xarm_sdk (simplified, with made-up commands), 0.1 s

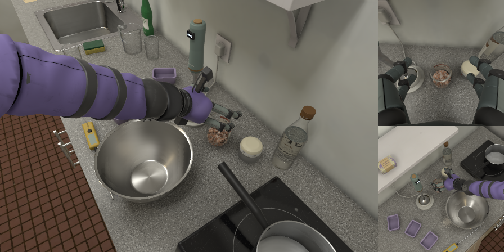R 608 541 993, 62 53 -58, 64 -77 -2, 103, tips 18 -60 147, 18 59 146, -18 59 146, -18 -59 146. Camera 518 82 1432, 3 67 -75, 100 -2 2
arm.set_servo_cartesian([608.0, 541.0, 992.9, -177.7, -54.7, 38.0])
arm.set_gripper_position(696)
arm.move_thumb(18.4, -59.9, 146.5)
arm.move_index(18.4, 59.5, 146.5)
arm.move_middle(-18.4, 59.4, 146.5)
arm.move_ring(-18.4, -59.4, 146.5)

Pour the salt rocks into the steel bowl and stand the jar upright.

arm.set_servo_cartesian([609.9, 544.5, 991.2, -178.2, -61.3, 28.0])
arm.set_gripper_position(699)
arm.move_thumb(18.4, -60.0, 146.5)
arm.move_index(18.4, 59.1, 146.9)
arm.move_middle(-18.4, 59.1, 146.9)
arm.move_ring(-18.4, -59.1, 146.9)
